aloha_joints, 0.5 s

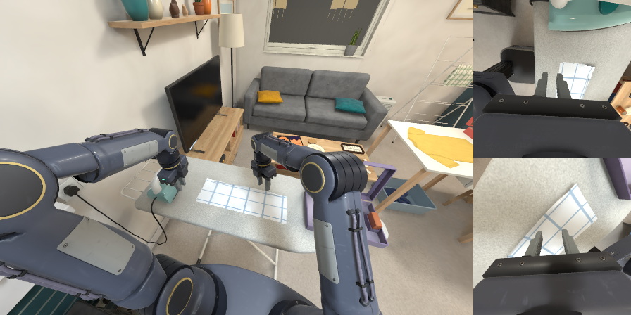R joints -35 59 -10 66 -13 78 75, 503 17 962, -14 -17 -98, -62 -75 22, 40. L joints -6 1 -18 112 -21 64 87, 352 332 1045, 1 -1 -100, 100 0 1, 18. Torso joints 535. Base. Camera 52 23 1553, 70 19 -69, 26 -96 0
[-0.106, 0.022, -0.316, 1.948, -0.367, 1.117, 1.510, 0.16, -0.610, 1.025, -0.171, 1.153, -0.234, 1.360, 1.307, 0.36, 0.535, 0.000, 0.000, 0.000]

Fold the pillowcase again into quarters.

[-0.105, 0.022, -0.316, 1.946, -0.367, 1.124, 1.510, 0.16, -0.650, 1.000, -0.084, 1.239, -0.300, 1.206, 1.093, 0.36, 0.535, 0.000, 0.000, 0.001]
